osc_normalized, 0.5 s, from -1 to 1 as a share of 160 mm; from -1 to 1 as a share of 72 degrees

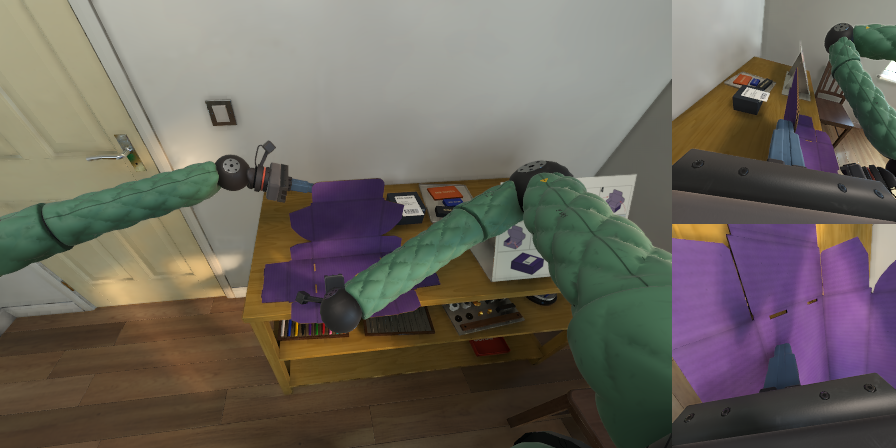R 559 -52 818, 71 1 -71, 71 1 71, 0. L 725 -20 1062, 1 -95 -31, -100 -1 0, 0. Camera 146 -9 1462, 73 -9 -68, -12 -99 0

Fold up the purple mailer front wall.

[0.000, -0.002, 0.000, 0.000, 0.000, 0.000, 1.00, 0.629, 0.042, -0.246, 0.000, 0.000, 0.000, 1.00]
